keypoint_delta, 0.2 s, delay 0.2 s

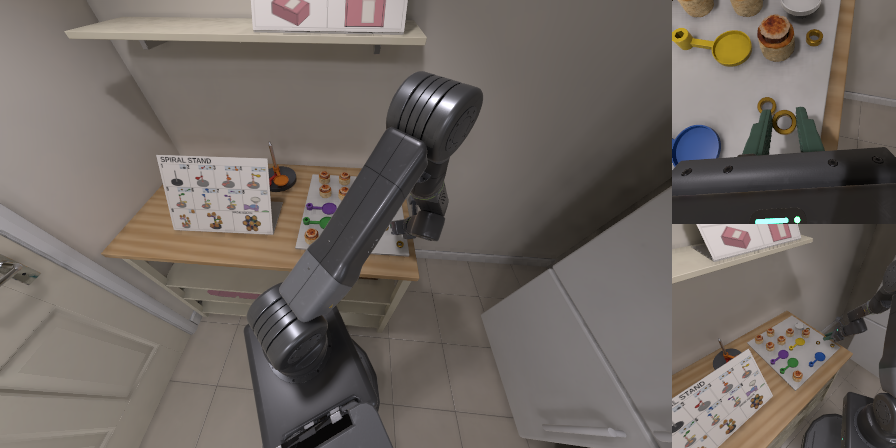R 235 668 555, -13 74 66, 98 0 19, 26. Base. Head -24 50. Camera 1578, 0 77 64, 100 0 0

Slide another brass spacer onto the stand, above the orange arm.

R425462565497500493444501490 B500500500 E500500
